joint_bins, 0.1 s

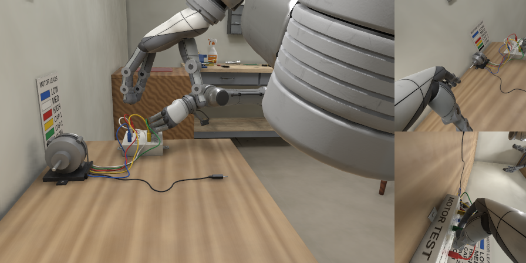R joints 38 54 -41 101 70 -25 -74, 772 -228 858, 87 8 -48, -6 100 5, 0, tips 18 40 122, 19 61 123, 7 48 67, -11 47 60. L joints 71 63 -48 134 65 -97 79, 582 182 1057, 0 0 -100, -100 0 0, 104, tips 9 10 133, 25 -112 135, 6 -113 135, -11 -113 131. Torso joints 635. Camera 429 696 1157, 18 -94 -29, -98 -20 2

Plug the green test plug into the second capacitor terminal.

128 128 128 128 128 128 128 0 128 128 128 128 128 128 128 128 128 128 128 128 128 128 128 128 128 128 128 255 128 128 128 128 128 128 128 128 128 128 128 128 128
